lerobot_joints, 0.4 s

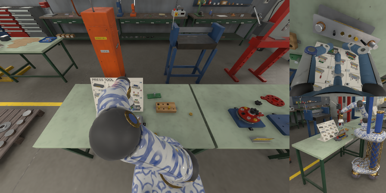R joints -92 36 -69 111 40 60 -73, 381 267 1024, 1 2 -100, 20 98 2, 28, tips 0 -22 147, 19 11 146, -19 11 147. Torso joints 583. Base. Head 0 50. Camera 17 151 1604, 65 0 -76, 0 -100 0
{"j1.pos": -91.7, "j2.pos": 35.6, "j3.pos": -68.6, "j4.pos": 111.2, "j5.pos": 39.8, "j6.pos": 60.1, "j7.pos": -73.1, "grip.pos": 20, "thumb_x.pos": 0.0, "thumb_y.pos": -21.8, "thumb_z.pos": 146.7, "index_x.pos": 18.9, "index_y.pos": 11.1, "index_z.pos": 146.3, "middle_x.pos": -18.8, "middle_y.pos": 11.2, "middle_z.pos": 146.9, "t1.pos": 583.5, "forward.pos": 0.0, "left.pos": 0.0, "turn_left.pos": 0.0, "pan.pos": 0.1, "tilt.pos": 49.8}

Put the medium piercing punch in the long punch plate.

{"j1.pos": -78.6, "j2.pos": 34.4, "j3.pos": -67.7, "j4.pos": 115.1, "j5.pos": 39.7, "j6.pos": 56.8, "j7.pos": -87.6, "grip.pos": 19, "thumb_x.pos": 0.0, "thumb_y.pos": -21.9, "thumb_z.pos": 146.7, "index_x.pos": 19.2, "index_y.pos": 11.3, "index_z.pos": 146.3, "middle_x.pos": -18.7, "middle_y.pos": 11.2, "middle_z.pos": 146.9, "t1.pos": 582.7, "forward.pos": 0.0, "left.pos": 0.0, "turn_left.pos": 0.0, "pan.pos": 0.0, "tilt.pos": 49.8}
